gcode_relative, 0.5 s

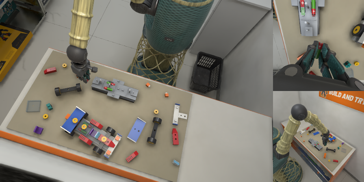R 599 -402 146, 0 -1 -100, 96 -29 1, 13. Base. Camera 1020 -96 1083, -42 -1 -91, -26 96 11

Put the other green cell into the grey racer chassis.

G91 G1 X-44.4 Y102.7 Z0.1 A-0.2 B0.1 C11.5 S0.3
